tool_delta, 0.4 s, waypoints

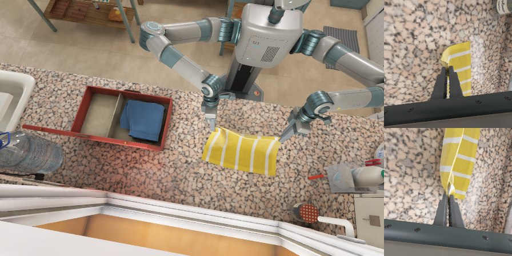R 111 941 318, 12 93 -35, -16 -33 -93, 5. L 442 942 261, -19 93 -30, -16 -33 -93, 6. Base. Camera 1987, 1 95 32, 100 -1 0

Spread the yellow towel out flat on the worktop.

R495436526499500500498 L503436526500500500501 B500500500
